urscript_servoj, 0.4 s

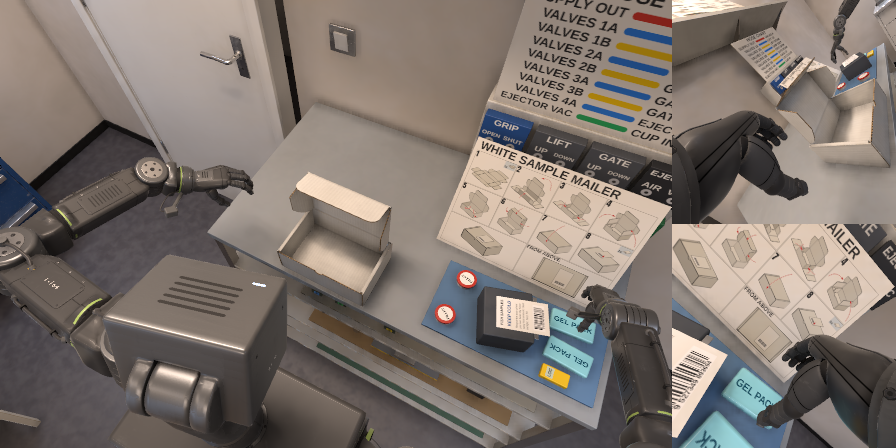R joints 81 67 -100 75 85 -34 11, 587 -460 920, 0 1 -100, 100 1 0, 71, tips 13 -3 105, 18 81 105, 3 81 106, -10 81 102, -23 79 90. L joints 72 91 -86 101 150 -38 -77, 475 365 1024, 28 -32 -91, -60 68 -42, 58, tips 13 -4 105, 18 -75 105, 3 -75 105, -11 -75 102, -23 -76 91. Torso joints 762. Base. Camera 49 -161 1838, 47 28 -84, 45 -89 -5
servoj([1.4071, 1.1750, -1.7496, 1.3049, 1.4808, -0.5983, 0.1965]) # right
rq_move(31) # right
set_thumb([0.013, -0.003, 0.105]) # right
set_index([0.018, 0.081, 0.105]) # right
set_middle([0.003, 0.081, 0.106]) # right
set_ring([-0.010, 0.081, 0.102]) # right
set_little([-0.023, 0.079, 0.090]) # right
servoj([1.2558, 1.5922, -1.5076, 1.7704, 2.6221, -0.6595, -1.3478]) # left
rq_move(71) # left
set_thumb([0.013, -0.004, 0.105]) # left
set_index([0.018, -0.075, 0.105]) # left
set_middle([0.003, -0.075, 0.105]) # left
set_ring([-0.011, -0.075, 0.102]) # left
set_little([-0.023, -0.076, 0.091]) # left
set_torso([0.762])
set_base([0.000, 0.000, 0.0000])

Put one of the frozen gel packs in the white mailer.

servoj([1.2858, 1.0966, -1.7536, 1.1760, 1.5162, -0.4749, 0.1487]) # right
set_little([-0.023, 0.082, 0.089]) # right
servoj([1.2557, 1.5929, -1.5079, 1.7705, 2.6240, -0.6601, -1.3497]) # left
rq_move(72) # left
set_thumb([0.012, -0.003, 0.105]) # left
set_little([-0.023, -0.076, 0.092]) # left
set_base([0.000, 0.000, 0.0002])
